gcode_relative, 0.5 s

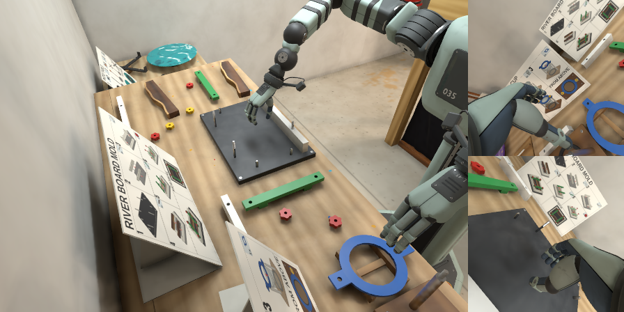R 487 -360 85, 1 1 -100, 99 12 1, 38, tips 12 14 105, 17 65 105, 3 64 106, -11 65 102. L 498 208 259, 0 0 -100, -100 -1 0, 81, tips 13 10 103, 18 -89 104, 3 -89 105, -11 -90 102. Base. Camera 832 354 681, -23 -69 -69, -92 38 -7

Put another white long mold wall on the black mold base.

T1 G91 G1 X101.2 Y30.0 Z2.4 A-0.7 B0.5 C-1.7 S37.6
T2 G91 G1 X-0.3 Y0.4 Z0.1
